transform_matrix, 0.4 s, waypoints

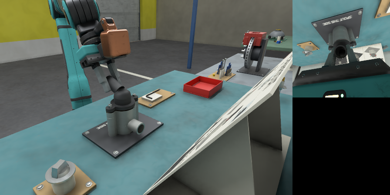R 493 -1 975, 48 14 -87, -28 96 0, 32. Camera 958 -187 1165, -76 49 -42, 55 84 0
matrix: -0.834 -0.276 0.477 0.493 -0.241 0.961 0.136 -0.001 -0.496 -0.001 -0.868 0.975; gripper: 0.032

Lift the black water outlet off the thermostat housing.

matrix: -0.834 -0.276 0.478 0.490 -0.240 0.961 0.138 -0.002 -0.497 0.000 -0.867 1.013; gripper: 0.022
